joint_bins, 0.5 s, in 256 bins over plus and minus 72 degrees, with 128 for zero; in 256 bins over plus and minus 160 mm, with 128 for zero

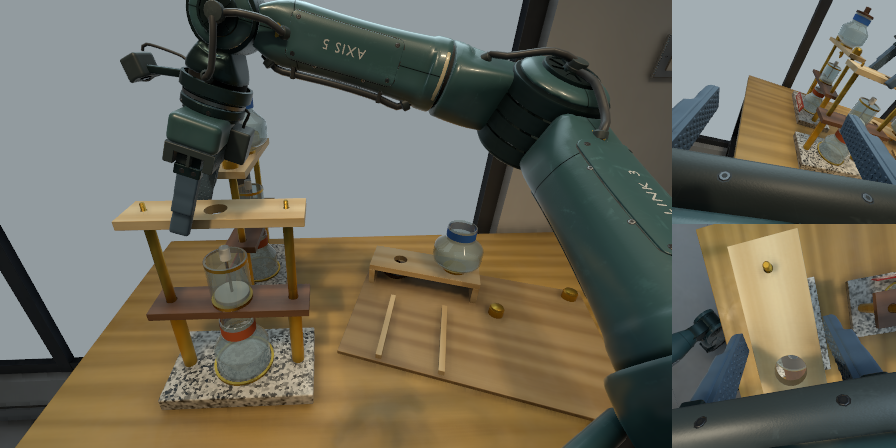R joints 116 29 -90 84 -66 83 -6, 503 -58 292, 15 32 -93, 90 -43 0, 68. L joints -1 34 37 142 -99 65 -1, 399 275 269, 84 -54 -7, -52 -84 16, 110. Torso joints 257. Base. Head -28 29. Camera 110 -43 463, 78 -41 -48, -47 -88 0

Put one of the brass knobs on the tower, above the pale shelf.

135 143 134 133 133 141 122 158 128 128 128 128 128 128 128 255 128 128 128 128 128 128
